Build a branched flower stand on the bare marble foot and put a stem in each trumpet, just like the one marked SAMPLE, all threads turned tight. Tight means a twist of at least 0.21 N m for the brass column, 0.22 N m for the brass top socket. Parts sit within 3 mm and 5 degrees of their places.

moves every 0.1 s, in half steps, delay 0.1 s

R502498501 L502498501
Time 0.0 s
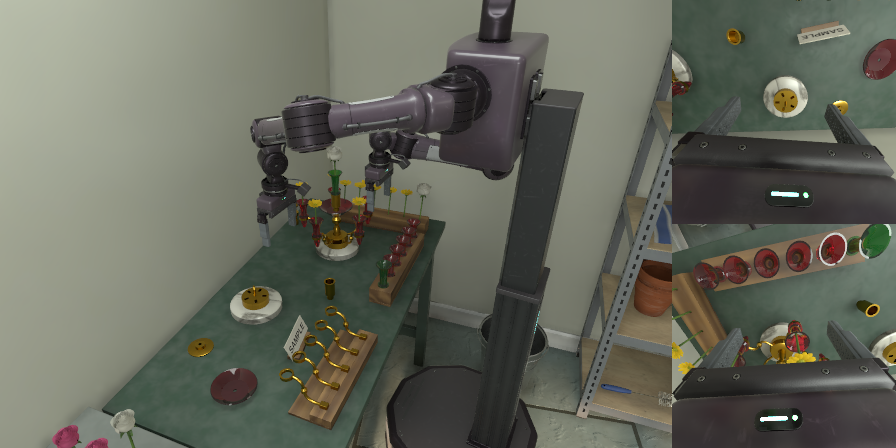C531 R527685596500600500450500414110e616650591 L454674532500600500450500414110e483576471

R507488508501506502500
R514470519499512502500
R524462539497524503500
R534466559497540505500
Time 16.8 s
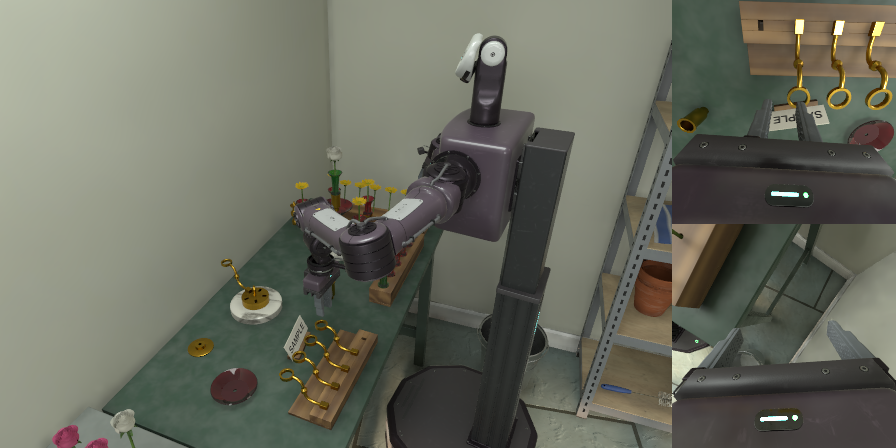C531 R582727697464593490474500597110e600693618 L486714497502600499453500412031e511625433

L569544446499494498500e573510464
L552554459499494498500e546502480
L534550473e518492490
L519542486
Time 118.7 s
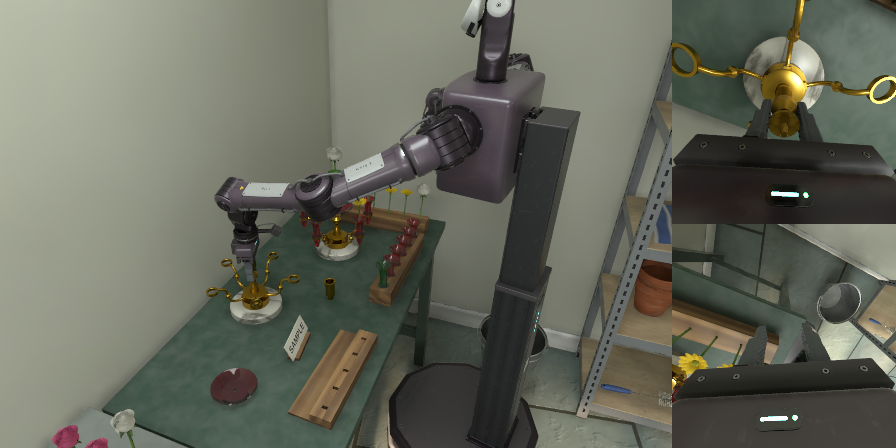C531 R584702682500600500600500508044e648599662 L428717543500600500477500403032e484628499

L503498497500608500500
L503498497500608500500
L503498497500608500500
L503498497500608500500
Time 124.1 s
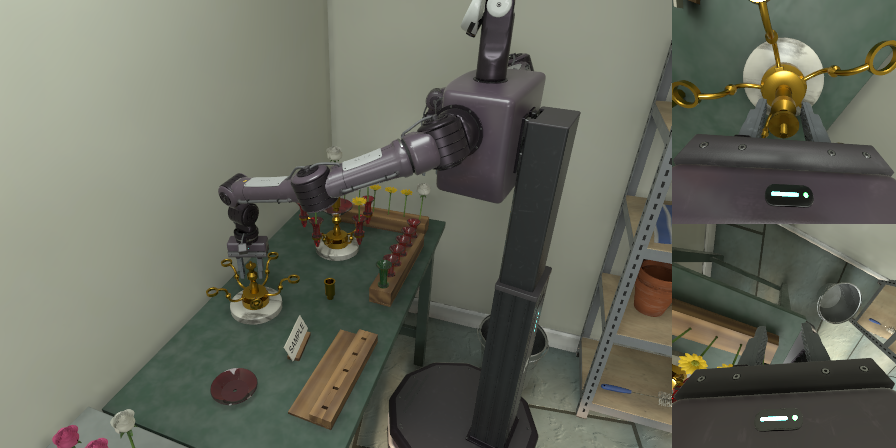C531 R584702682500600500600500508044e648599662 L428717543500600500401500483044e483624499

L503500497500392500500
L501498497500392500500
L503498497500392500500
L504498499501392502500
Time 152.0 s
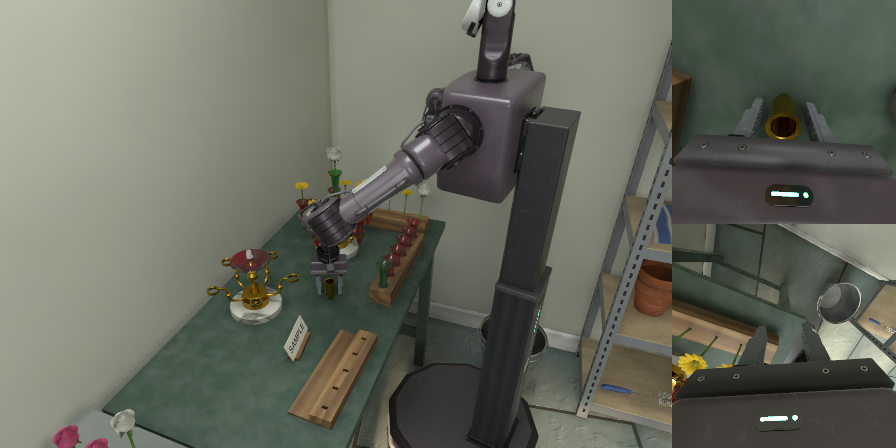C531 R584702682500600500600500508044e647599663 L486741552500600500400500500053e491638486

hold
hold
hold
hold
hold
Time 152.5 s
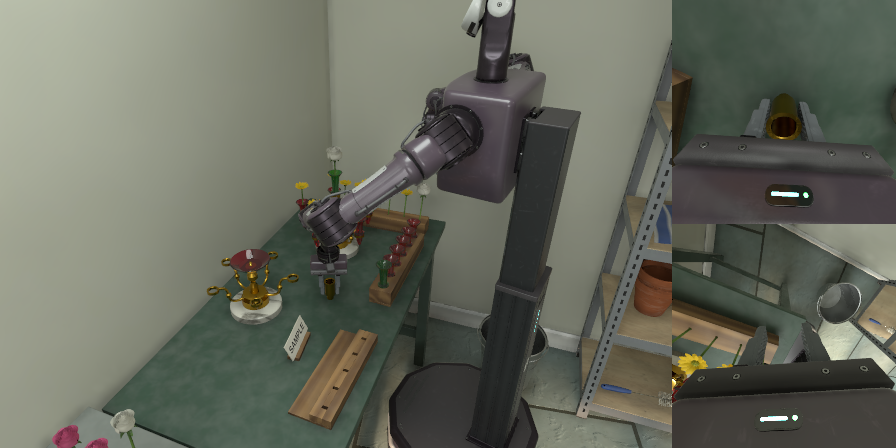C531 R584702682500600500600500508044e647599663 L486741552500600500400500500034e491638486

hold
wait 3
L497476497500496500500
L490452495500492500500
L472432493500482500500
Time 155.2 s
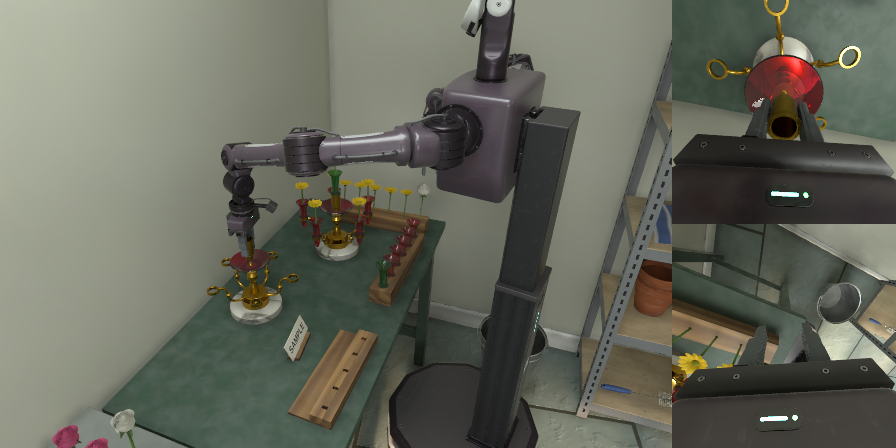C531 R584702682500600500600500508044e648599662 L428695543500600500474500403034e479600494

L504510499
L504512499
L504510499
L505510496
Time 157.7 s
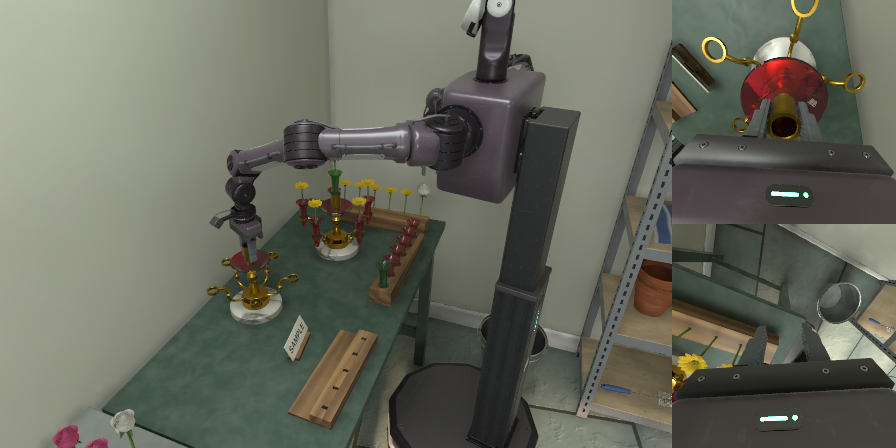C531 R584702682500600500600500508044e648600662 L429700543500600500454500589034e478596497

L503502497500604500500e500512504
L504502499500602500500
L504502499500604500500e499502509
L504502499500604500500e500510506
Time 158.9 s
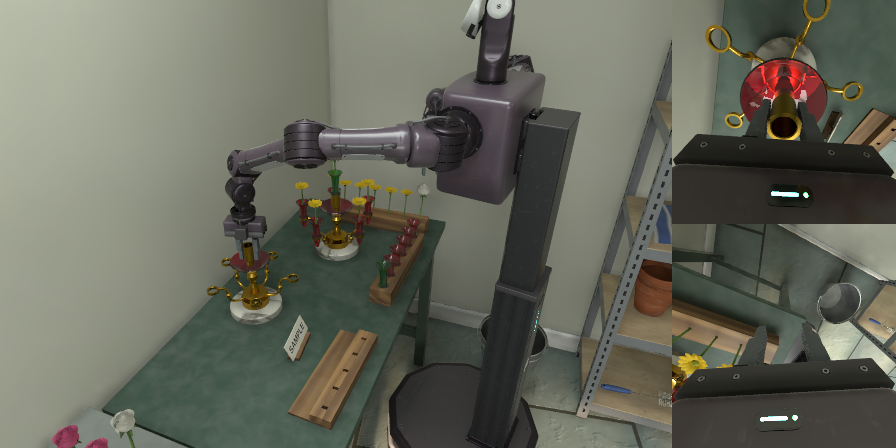C531 R584702682500600500600500508044e648600662 L429700542500600500597500476034e478596497

L504502499500560500500
hold
hold
hold
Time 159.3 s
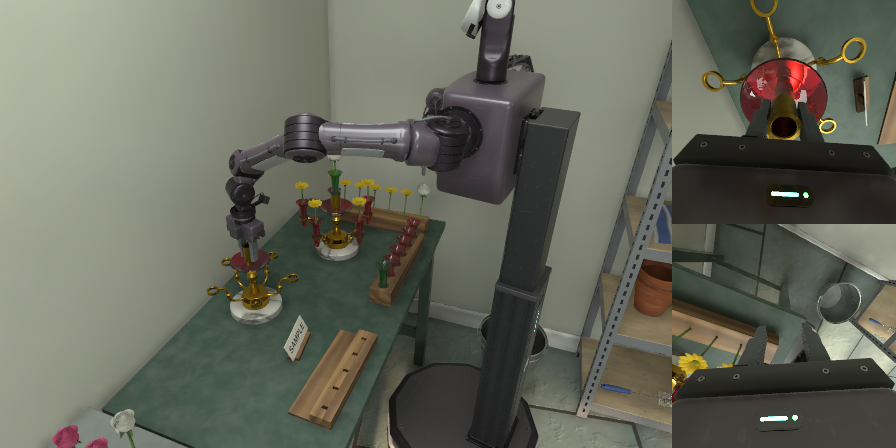C531 R584702682500600500600500508044e648600662 L428700542500600500576500435034e479593499

L504504499500500500511
hold
hold
hold
hold
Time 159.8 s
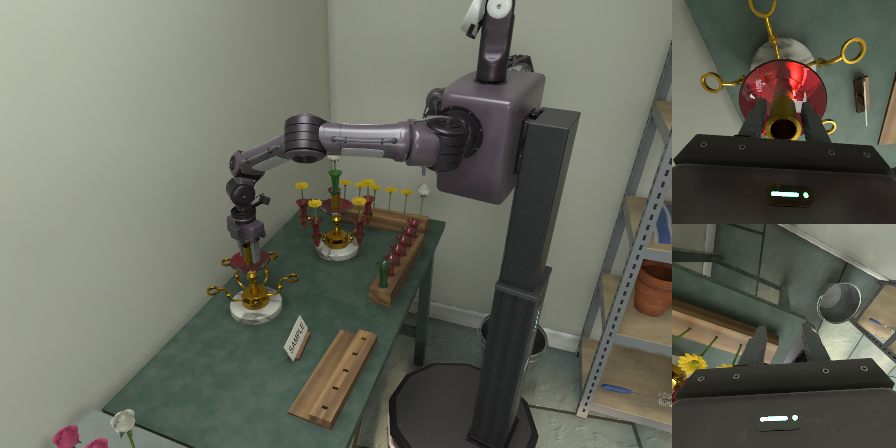C531 R584702682500600500600500508044e648600662 L429701543500600500576500435045e479594499

hold
L501496497500474500500
L501498497500430500500
L501500497500402500500
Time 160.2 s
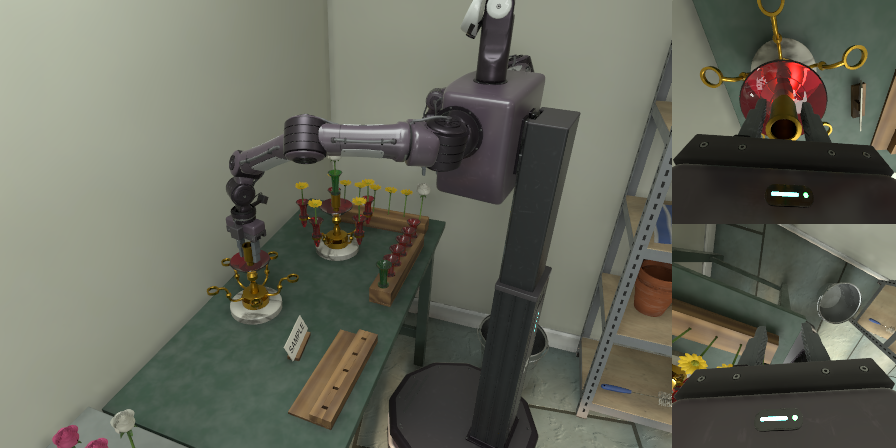C531 R584702682500600500600500508044e648600662 L429700543500600500590500456045e478595498

L500500496500394500500
L501498497501392502500
L501498497501392502500
L503498497500392500500
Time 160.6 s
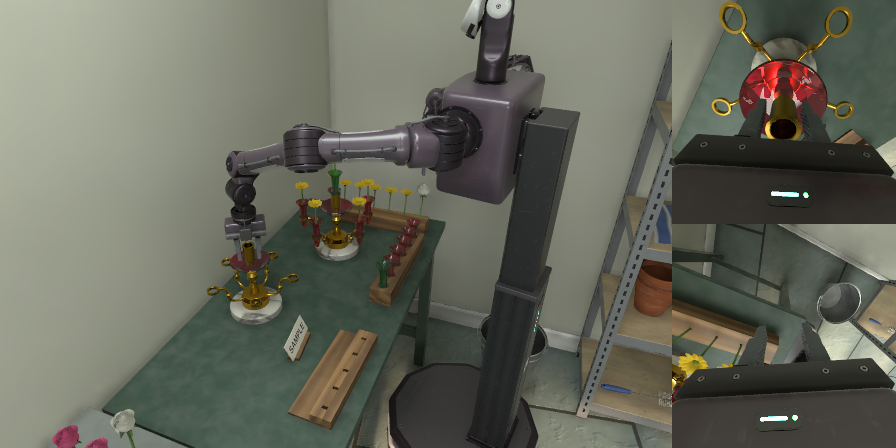C531 R584702682500600500600500508044e648600662 L429700543500600500593500537045e478600495

L503498497500392500500
L502500499500392500500
L501500497500392500500
L501498497500392500500
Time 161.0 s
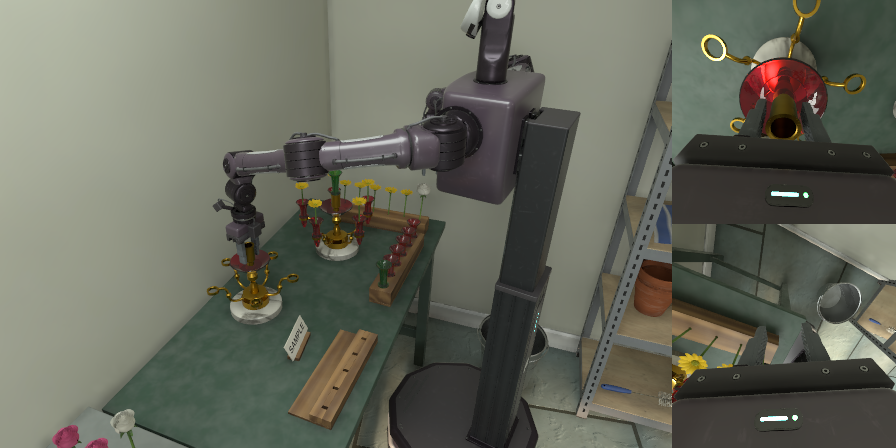C531 R584702682500600500600500508044e648600662 L429700543500600500535500594045e479605494

L501498497500392500500
L501498497500392500500
L503500497500392500500e501504508
L504500499500392500500
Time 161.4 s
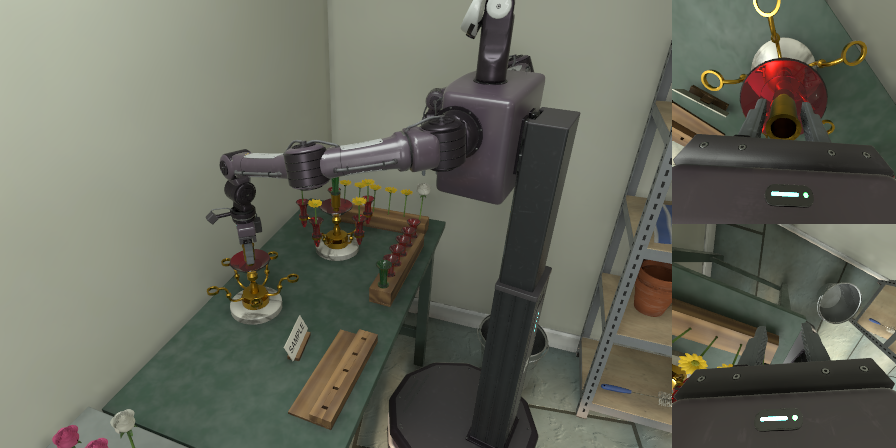C531 R584702682500600500600500508044e648600662 L428700543500600500464500593045e479608494

L502498499500392500500e499498513
L503500497500392500500
L502496499501392502500e500498504
L503498497500392500500
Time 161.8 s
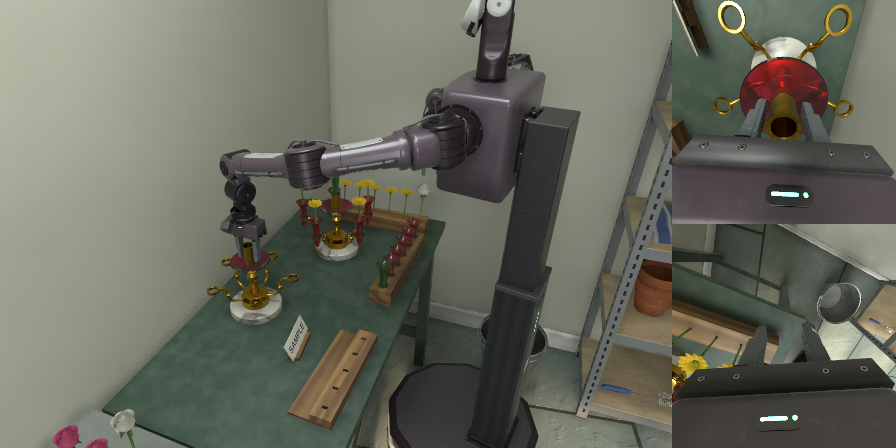C531 R584702682500600500600500508044e648600662 L429700543500600500403500526045e479607494

L501496497500392500500e500500511
L503500497500392500500
L502498499500392500500e500498511
L501500497500392500500e497496514
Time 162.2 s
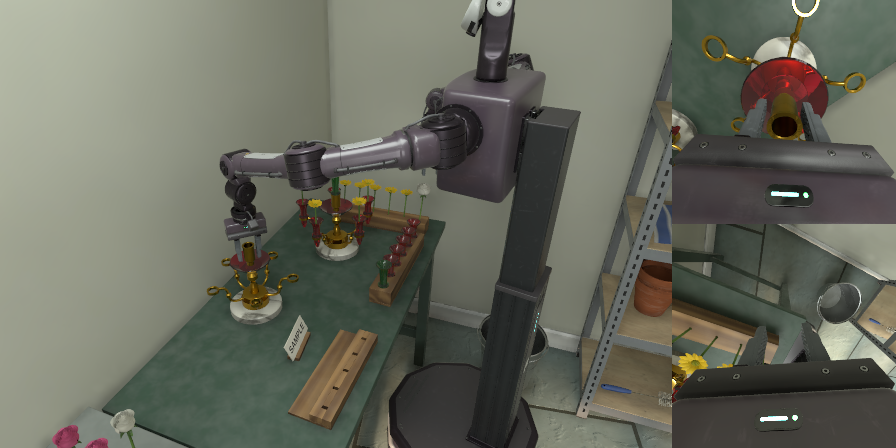C531 R584702682500600500600500508044e648599662 L429700543500600500416500446045e479607494

L499498498500392500500e500500511
L503498497500392500500e502502506
L503498497500392500500e502502506
L503498497500416500500
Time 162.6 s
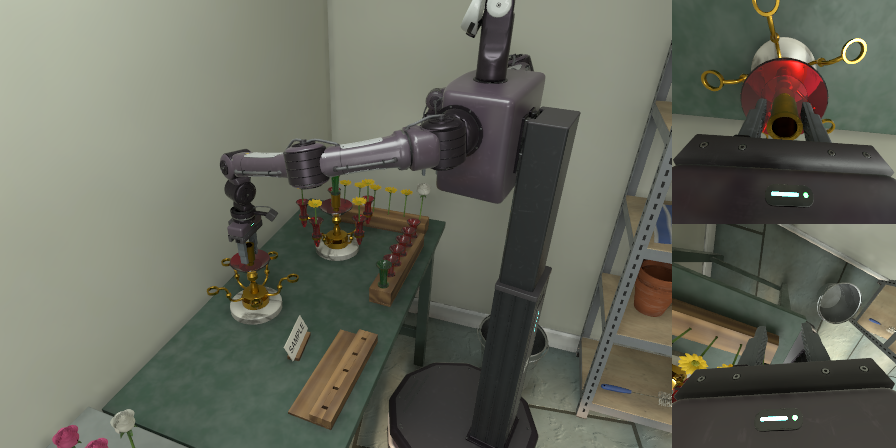C531 R584702682500600500600500508044e648600662 L428700543500600500484500401045e479607494

L501500497500462500500
hold
L502498499
L504498499501500502484
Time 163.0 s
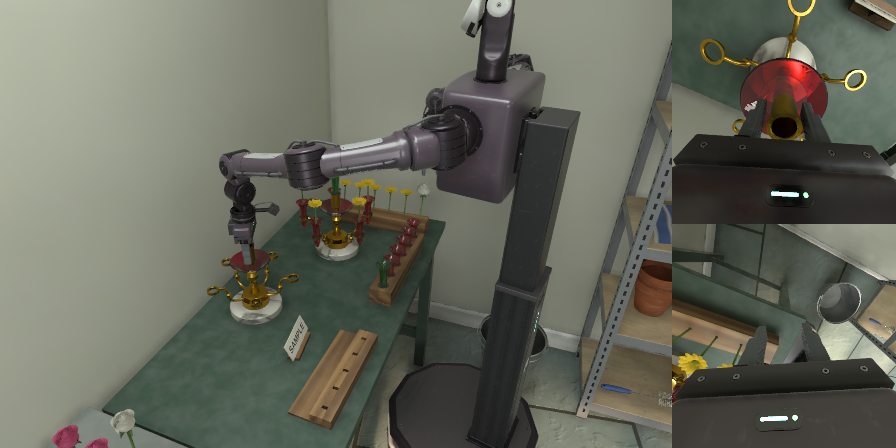C531 R584702682500600500600500508044e648600662 L428700543500600499501499400045e479608494

hold
hold
hold
hold
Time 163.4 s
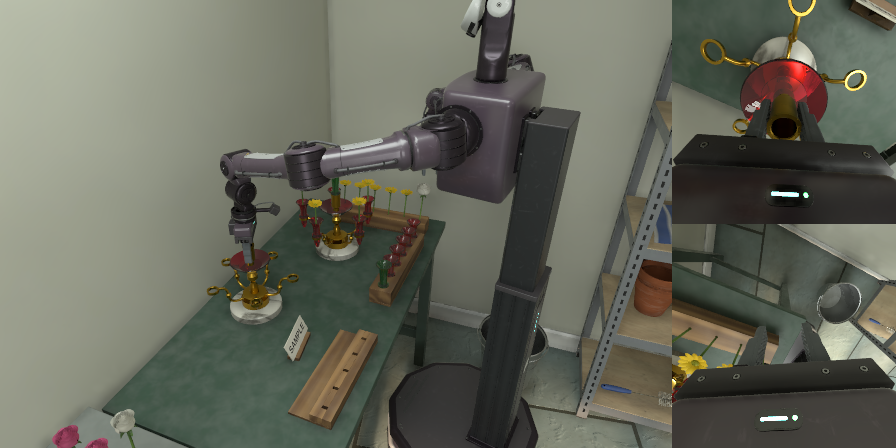C531 R584702682500600500600500508044e648600662 L429700543499600500501500400034e479608493

hold
L501498497499526498500
L501498497499570498500
L502498499500598500500e495484515
L502498499500606500500
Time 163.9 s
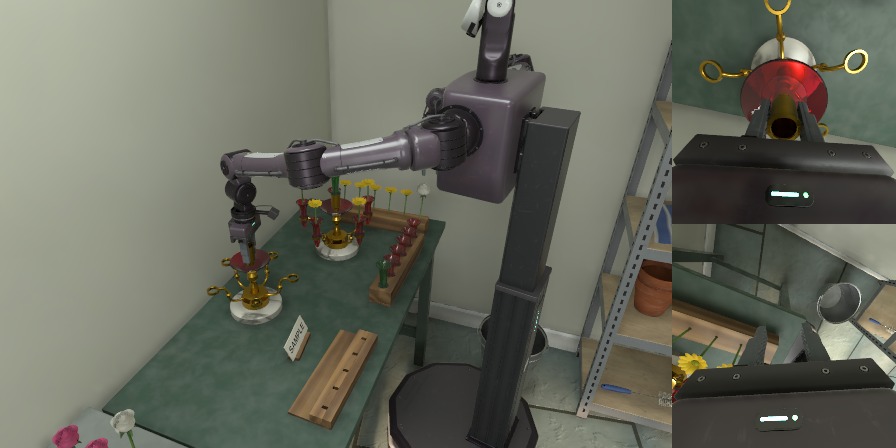C531 R584702682500600500600500508044e648600662 L429700543500600500467500406034e479607494

L502498499499608498500
L502498499499608498500
L502498499500608500500e497480516
L502498499500610500500
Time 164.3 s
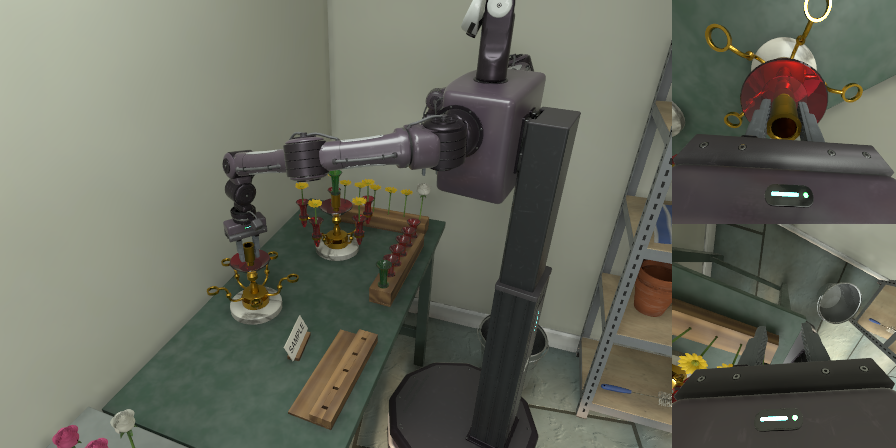C531 R584702682500600500600500508044e648600662 L429700542500600500404500471034e479602495

L502498499500610500500
L502498499500608500500
L502498499498608501500
L502498499498608501500
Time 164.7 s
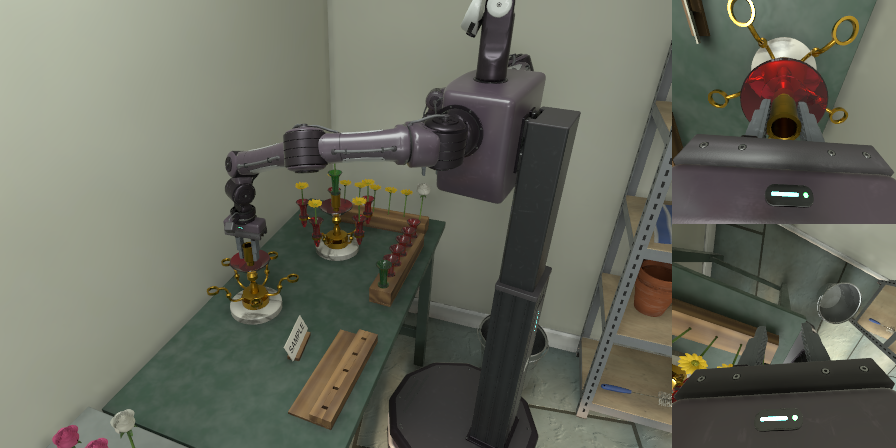C531 R584702682500600500600500508044e648600662 L428700543500600500409500542034e478599496

L502498499500608500500e500498513
L502498499498608501500
L502498499498608501500e498504511
L502498499500608500500e501510508
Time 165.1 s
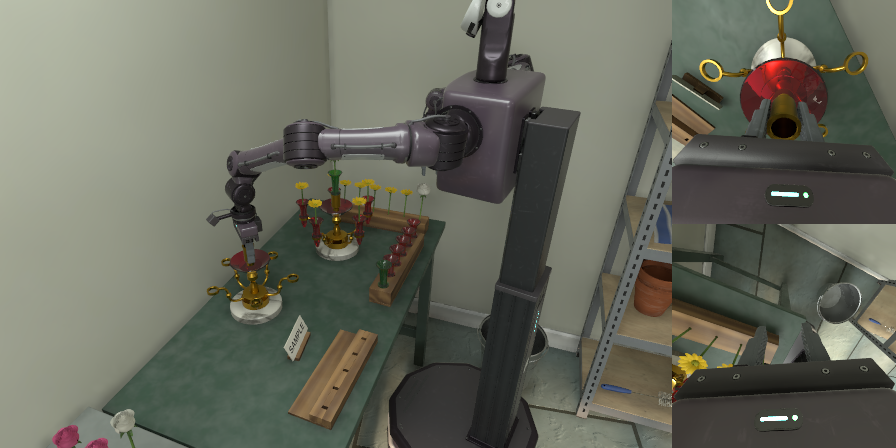C531 R584702682500600500600500508044e648600662 L428700543500600500471500596034e478597497

L502498499500608500500
L501498497500608500500e497500510
L501498497500608500500e498506507
L501498497500608500500e498506507
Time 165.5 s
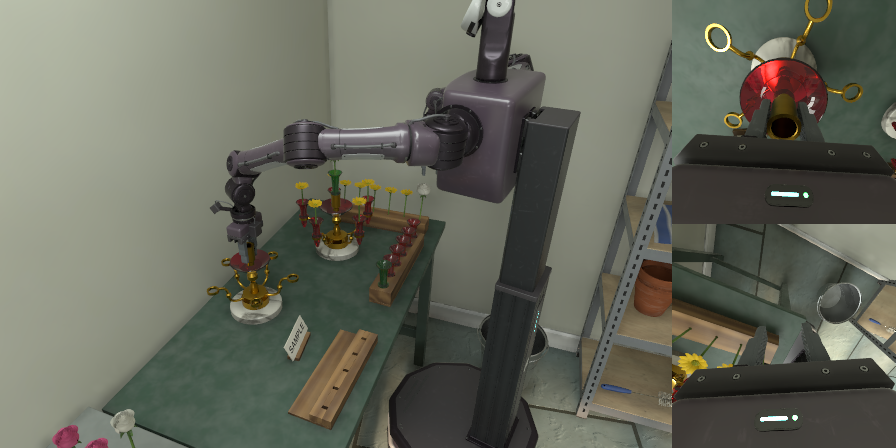C531 R584702682500600500600500508044e648599662 L428700543500600500560500580034e478597497

L502498499500608500500
L501498497500608500500e499504509
L501498497500608500500
L501498497500608500500e498504507
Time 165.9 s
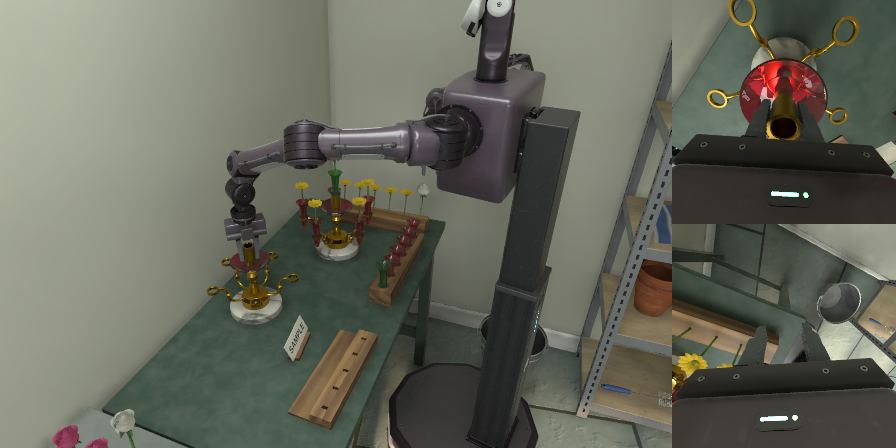C531 R584702682500600500600500508044e648599662 L429700543500600500600500509034e478596498

L501498497500608500500
L501498497500608500500
L501498497500584500500
L501498497500540500500
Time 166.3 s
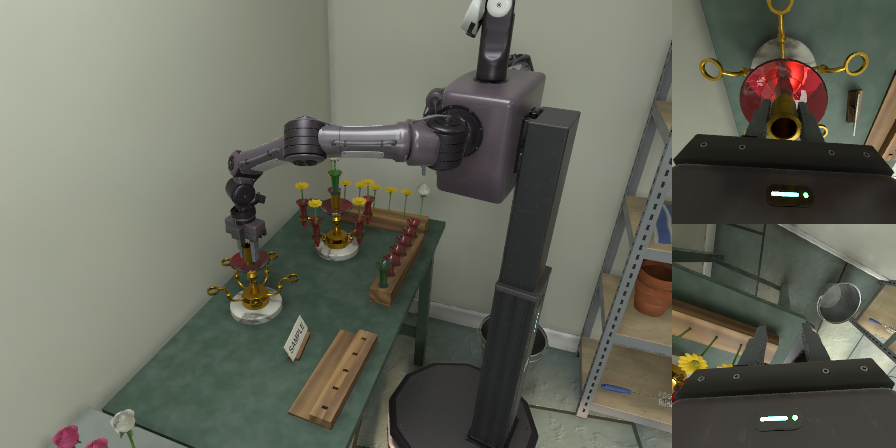C531 R584702682500600500600500508044e648600662 L429700543500600500579500438034e478594499

hold
hold
L501498497500498500510
hold
hold
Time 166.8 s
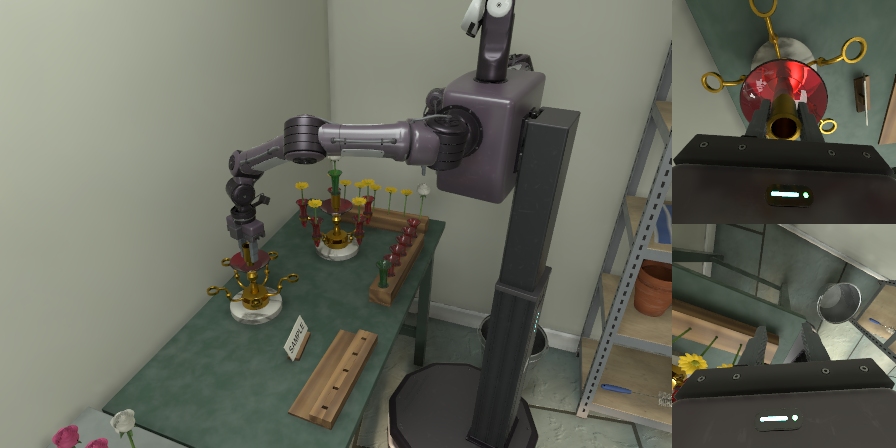C531 R584702682500600500600500508044e648600662 L429700543500600500576500435034e478594499

L501498497500500500500
L503500497500492500500
L503500497500454500500
L503500497500414500500
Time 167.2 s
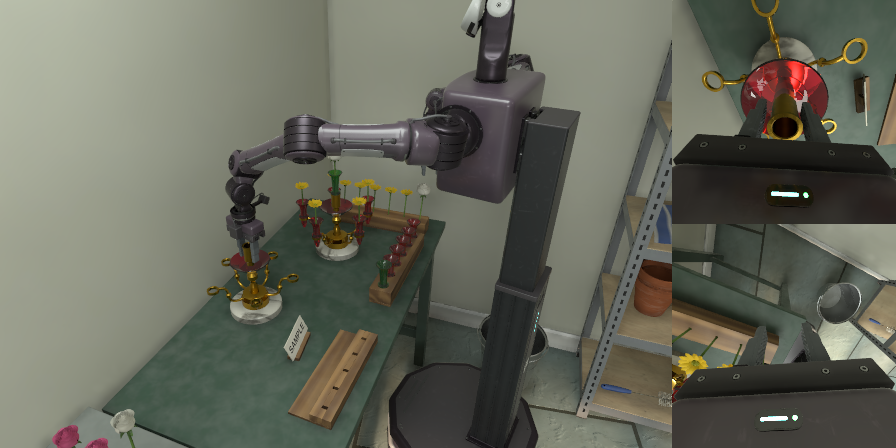C531 R584702682500600500600500508044e648600662 L428700543500600500578500437044e478594499

L501498497500396500500
L501500497500392500500
L502500499501392502500
L504498499501392502500
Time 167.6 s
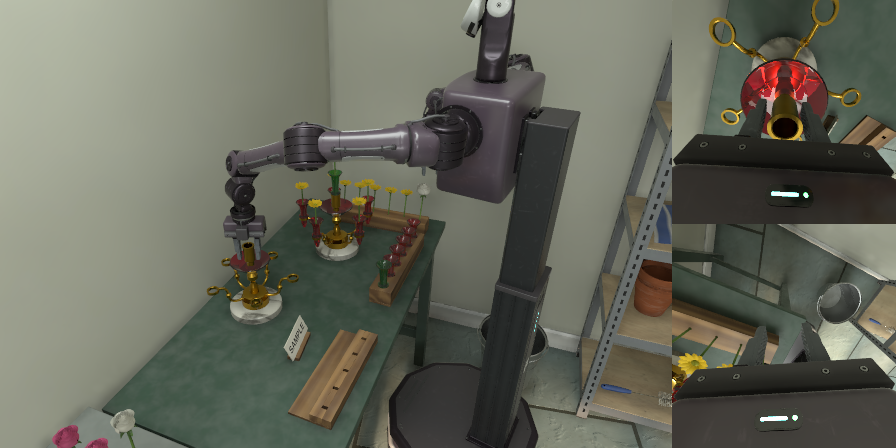C531 R584702682500600500600500508044e648600662 L428700543500600500600500506044e478599497

L503498497500392500500
L501500497500392500500
L501500497500392500500
L501498497500392500500
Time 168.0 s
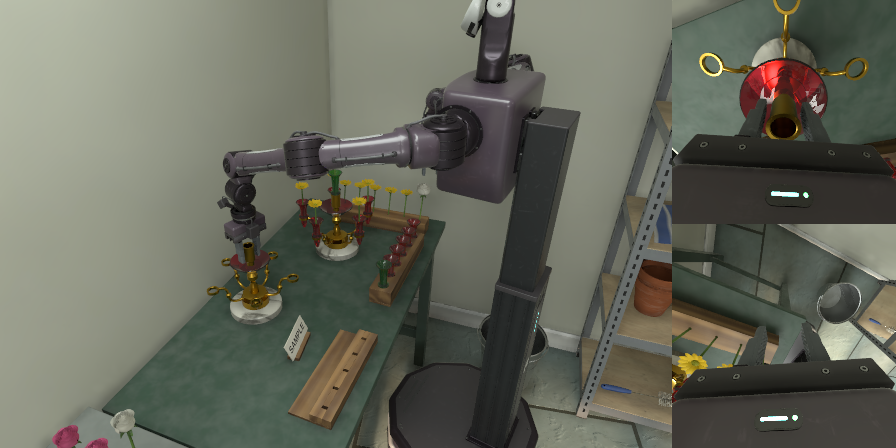C531 R584702682500600500600500508044e648600662 L428700543500600500554500584044e479604495

L503498497500392500500e503512503
L503500497501392502500
L502498499501392502500
L501498497500392500500e500504511
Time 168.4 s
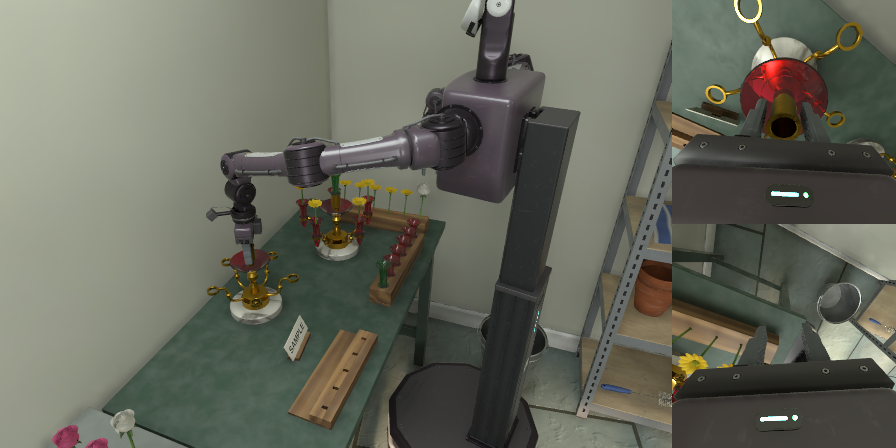C531 R584702682500600500600500508044e648599662 L428700543500600500484500599044e479607494

L501498497500392500500
L502498499500392500500e500500511
L503500497500392500500e498496511
L501498497500392500500
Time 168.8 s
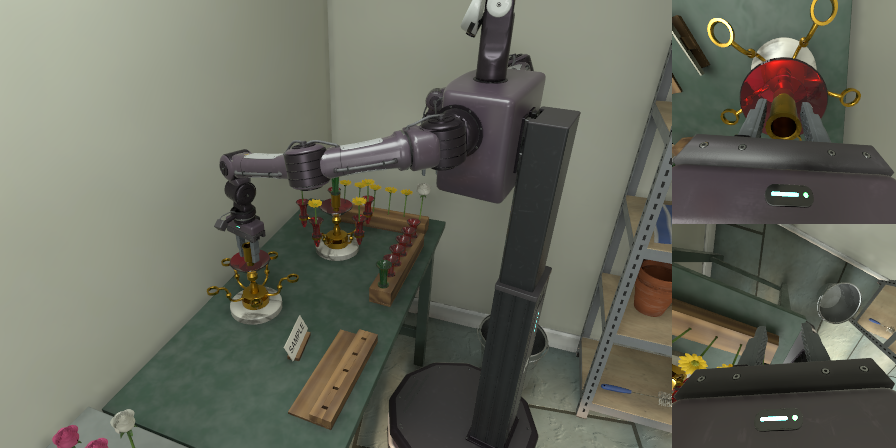C531 R584702682500600500600500508044e648599662 L428700543500600500411500545044e479607494

L503498497500392500500e498502511
L503500497500392500500
L502498499501392502500e497500510
L503500497500392500500
